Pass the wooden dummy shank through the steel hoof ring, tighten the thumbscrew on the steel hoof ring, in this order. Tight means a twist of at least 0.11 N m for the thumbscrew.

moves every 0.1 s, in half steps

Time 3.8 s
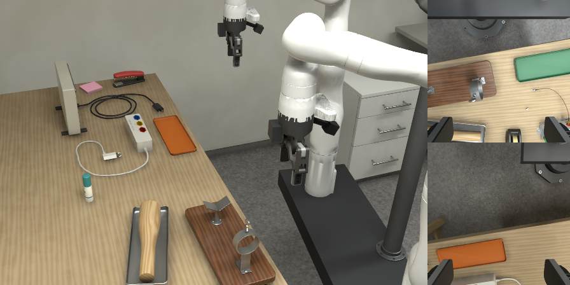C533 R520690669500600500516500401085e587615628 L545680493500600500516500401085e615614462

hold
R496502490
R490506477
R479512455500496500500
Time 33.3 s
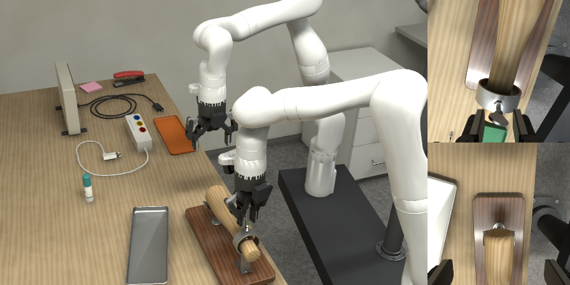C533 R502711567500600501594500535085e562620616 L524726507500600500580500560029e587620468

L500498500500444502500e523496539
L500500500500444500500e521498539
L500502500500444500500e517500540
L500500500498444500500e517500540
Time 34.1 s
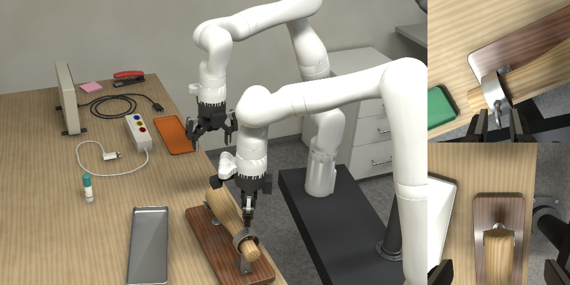C533 R502711567500600501594500535085e562620616 L524726508500600500505500600016e595620484

hold
L500500500498498500500
hold
hold
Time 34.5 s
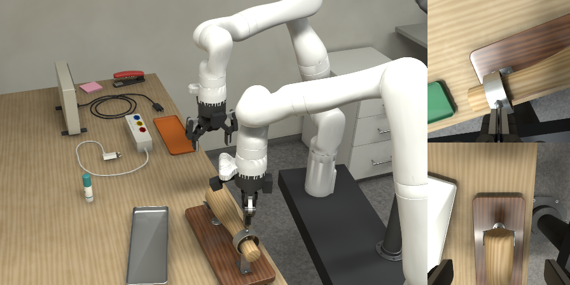C533 R502711567500600501594500535085e562620616 L524726507500600500501500600002e595620484

hold
hold
L500500500502524500500e493498481
L500500500502550500500e486496464
L500500500500558500500e483498460
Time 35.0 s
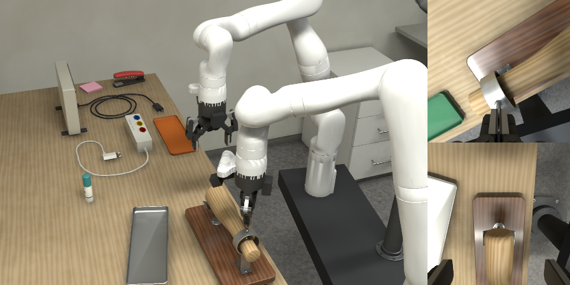C533 R502711567500600501594500535085e562620616 L524726507500600500525500597002e593620481

L500500500500558500500e481498460
L500500500502556500500e481500460
L500500500502556500500e479502461
L500500500500556500500e477504459
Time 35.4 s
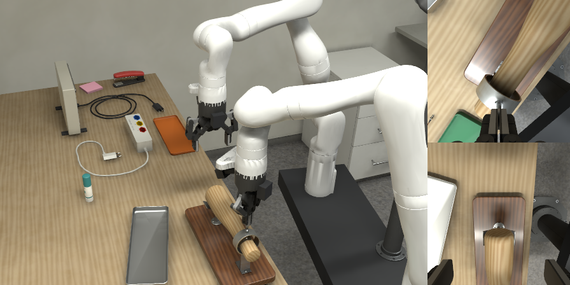C533 R502711567500600500594500535085e562620616 L524726507499600500565501576002e589620472

L500500500500556500500e477504459
L500500500502556500500e476506461
L500500500502556498500e478506465
L498500500500554498500e482506479
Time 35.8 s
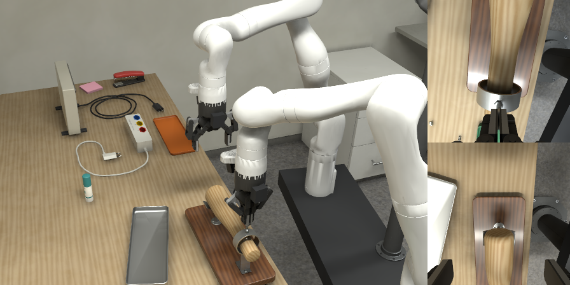C533 R502711567500600500594500535085e562620616 L524726507500600500591500541002e585621463

L500500500500554500500e490504485
L500500500500554500500
L500500500500552500500
L498500500500554500500
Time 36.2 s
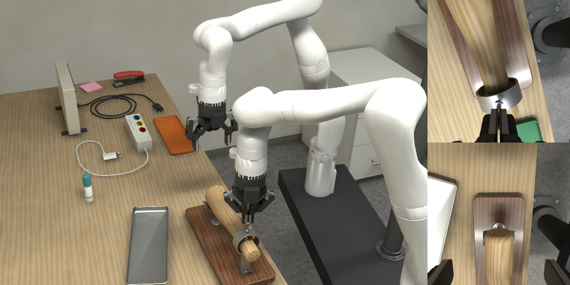C533 R502711567500600501594500535085e562620616 L524726507500600500600500500002e583622460

L498500500500554500500
L498500500500554500500
L498500500500554500500
L498500500500554500500
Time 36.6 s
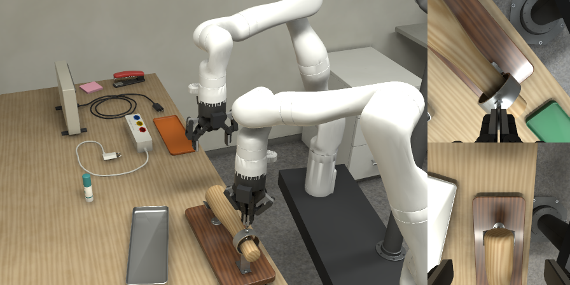C533 R502711567500600501594500535085e562620616 L524726507500600500591500458002e581623458

L498500500500556500500
L498500500500556500500
L498500500500556500500
L498500500500556500500
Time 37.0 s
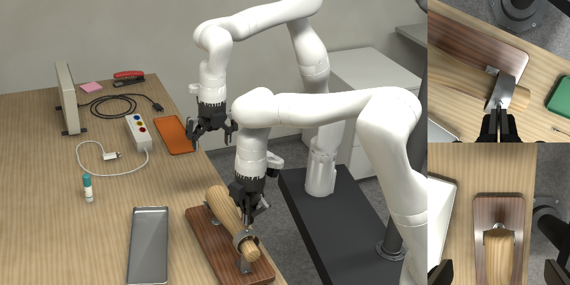C533 R502711567500600501594500535085e562620616 L524726507500600501564500423002e579624455

L498500500500556500500
L498500500500556500500
L498500500500558500500
L498500500500558500523
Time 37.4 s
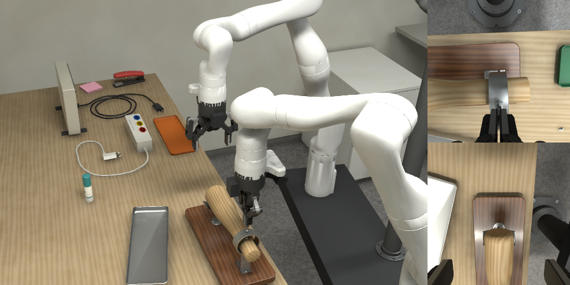C533 R502711567500600501594500535085e562620616 L524726507500600501524501403002e576625452

L498500500498556500500
L498500500500542500500
L498500500500520500500
hold
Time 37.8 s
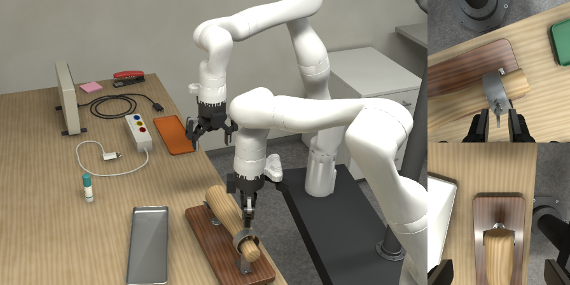C533 R502711567500600501594500535085e562620616 L524726507500600500498500400027e573627449

L502500502
hold
hold
hold
L500500500500474500500
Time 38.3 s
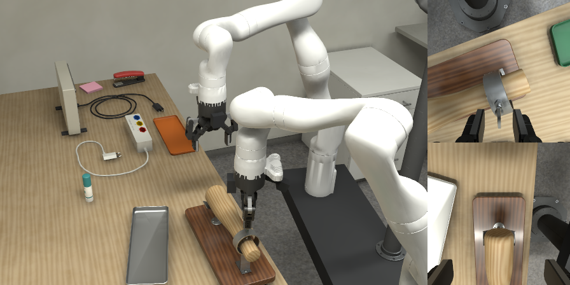C533 R502711567500600501594500535085e562620616 L524726507500600500502500400029e573627449

L500500500500450500500
L500500502500442500500
L500500500500442500500
L500500500500444500500
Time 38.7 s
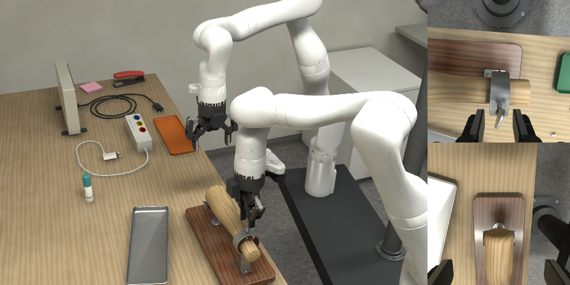C533 R502711567500600501594500535085e562620616 L524726507500600500545500411029e576625453

L500500500500444500500
L500500500500442500500
L500498500500442500500
L500498500500444500500
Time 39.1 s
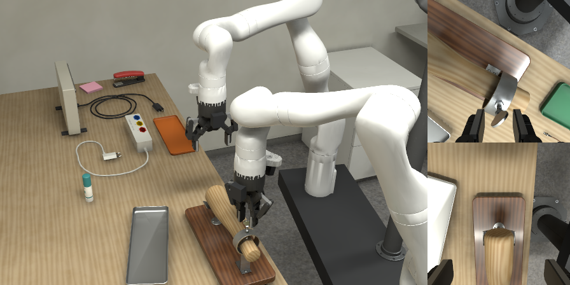C533 R502711567500600501594500535085e562620616 L524726508501600500580500439029e579624456

L500500500500444502500
L500502500500446502500
L500500500500446500500
L500498500500446500500
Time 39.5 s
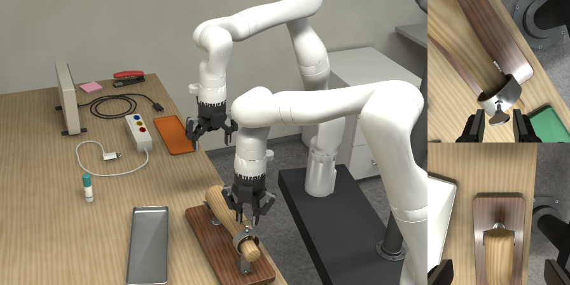C533 R502711567500600501594500535085e562620616 L524726507500600500598500479029e581622459

L500498500500446500500
L500500500500446500500
L500500500500446500500
L500500500500446500500
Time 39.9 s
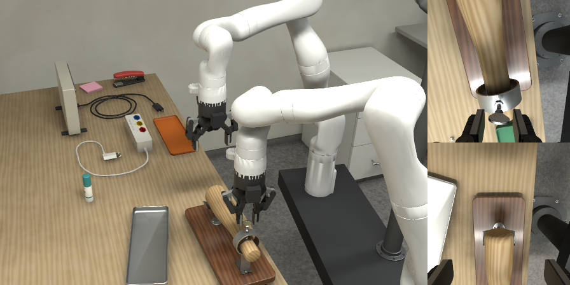C533 R502711567500600501594500535085e562620616 L524726508500600500598500521029e583622462

L500500500500446502500e515494518
L500500500500446502500e521492529
L500500500500446500500e524494537
L500502500500444500500e523494539
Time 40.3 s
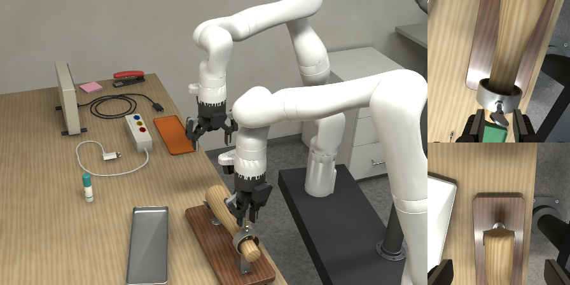C533 R502711567500600501594500535085e562620616 L524726507500600500580500560029e587621468

L500498500500444500500e523496539
L500498500500444500500e523498539
L500500500500444500500e520498537
L502500502500444500500e519500540
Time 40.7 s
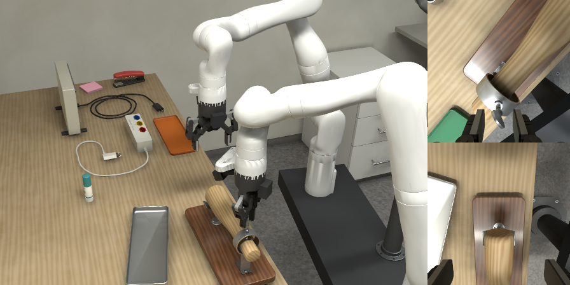C533 R502711567500600501594500535085e562620616 L524726508500600501546499589029e591620476

L500500500498444500471e519502540
L500502498498444500500e514502538
L500502500500446500500e510502527
L500500500500458500500
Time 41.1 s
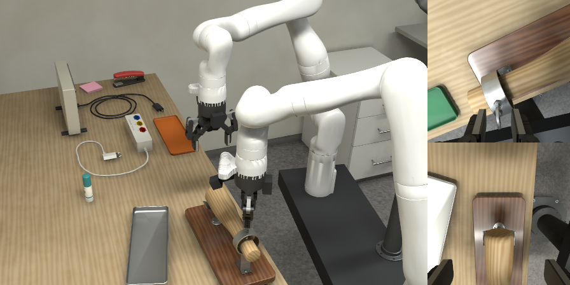C533 R502711567500600501594500535085e562620616 L524726507500600500505500600020e595620484

hold
hold
hold
L498500500500500500500
hold
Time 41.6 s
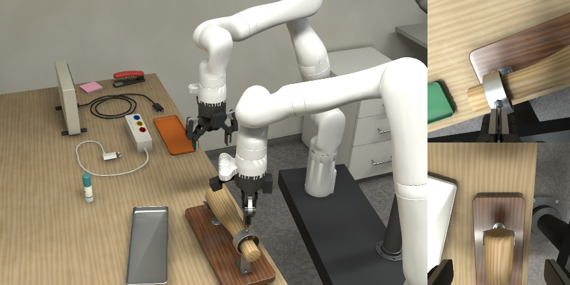C533 R502711567500600501594500535085e562620616 L524726507500600500501500600002e595620484

hold
L498500500500526500500e493498483
L498500500500550500500e486496464
L498500500500556500500e483498460
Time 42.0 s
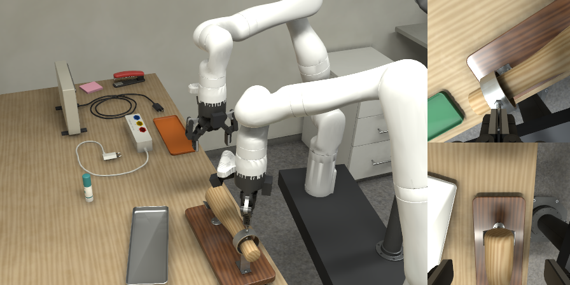C533 R502711567500600501594500535085e562620616 L524726507500600500525500597002e593620480

L498500500500558500500e483498460
L498500500500558500500e481500460
L498500500500558500500e481502460
L498500500502558500500e479502459
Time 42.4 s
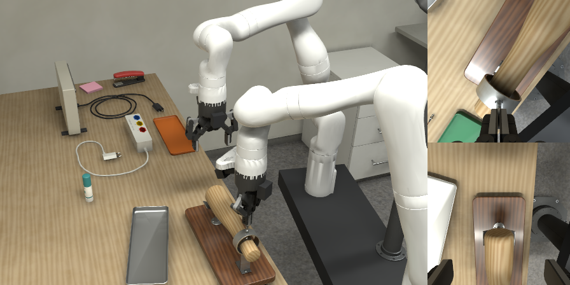C533 R502711567500600500594500535085e562620616 L524726507500600500565500576002e589620472

L498500500502558500500e477504459
L498500500500556500500e477506459
L498500500500554500500e478506465
L498500500500556500500e486506476
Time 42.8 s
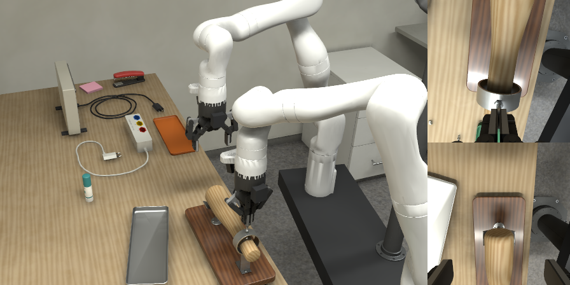C533 R502711567500600500594500535085e562620616 L524726507500600500591500542002e584621464

L498500500500556500500
L498500500500554500500
L498500500500554500500
L498500502500554500500
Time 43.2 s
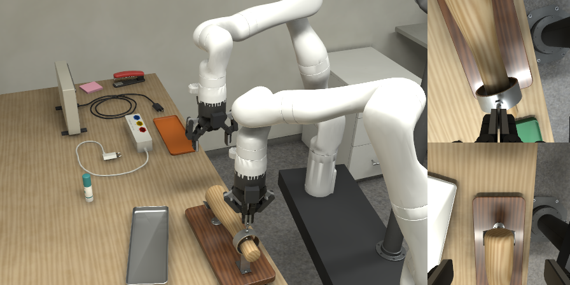C533 R502711567500600501594500535085e562620616 L524726507500600500600500501002e583622461

L498500500500554500500
L498500500500556500500
L498500500500556500500
L498500502500556500500
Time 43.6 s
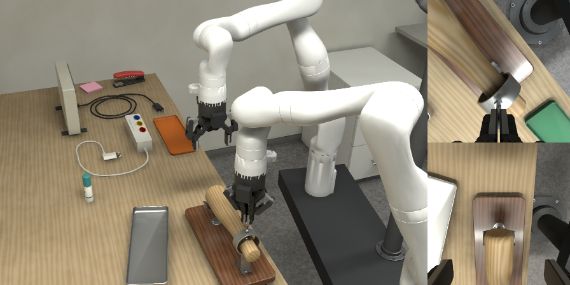C533 R502711567500600501594500535085e562620616 L524726507500600500591500459002e581623458

L500500500500556500500
L500500500500558500500
L498500500500558500500
L498500502500556500500
